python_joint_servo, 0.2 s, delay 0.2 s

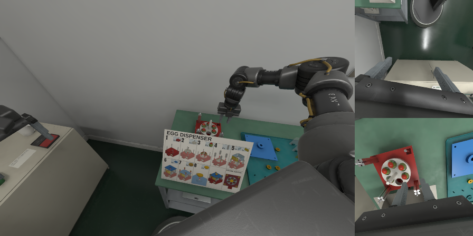R joints 95 58 -117 90 -68 2 -24, 500 -486 197, 1 -1 -100, -55 -83 0, 34. L joints 139 39 -123 124 -70 31 -145, 430 280 461, 0 0 -100, -71 71 0, 110. Torso joints 918. Base. Camera 125 -30 774, 63 -26 -73, -38 -93 0
right.servo_j([1.660, 1.009, -2.033, 1.570, -1.182, 0.039, -0.425])
right.gripper.move(0.034)
left.servo_j([2.427, 0.674, -2.138, 2.165, -1.224, 0.543, -2.530])
left.gripper.move(0.110)
torso.move(0.918)
base.move(0.000, 0.000, 0.000)

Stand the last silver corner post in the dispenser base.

right.servo_j([1.679, 1.297, -2.035, 1.804, -1.215, -0.057, -0.494])
left.servo_j([2.427, 0.674, -2.138, 2.166, -1.224, 0.542, -2.529])
